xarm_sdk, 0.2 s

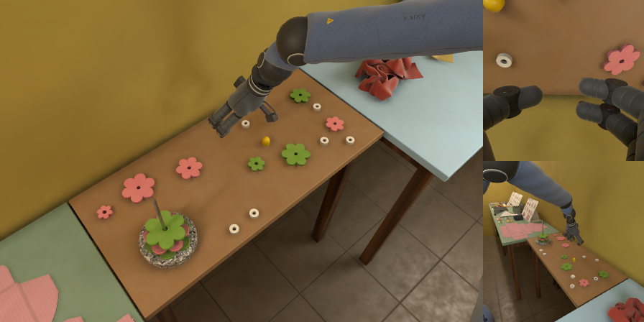R 505 -869 103, 43 -11 -90, 55 82 16, 39, tips 0 -35 161, 15 26 160, -15 26 160. Base. Camera 378 -192 893, 8 -57 -82, -99 -13 0
arm.set_servo_cartesian([505.3, -868.9, 102.6, 169.6, 24.1, 141.7])
arm.set_gripper_position(215)
arm.move_thumb(0.0, -35.3, 160.6)
arm.move_index(15.2, 25.8, 159.8)
arm.move_middle(-15.2, 25.7, 159.9)
base.move(0.0, 0.0, 0.0)

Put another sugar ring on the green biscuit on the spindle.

arm.set_servo_cartesian([491.3, -910.3, 77.1, 169.1, 24.2, 143.5])
arm.set_gripper_position(173)
arm.move_thumb(0.0, -28.4, 158.3)
arm.move_index(15.2, 24.4, 160.0)
arm.move_middle(-15.2, 25.5, 159.5)
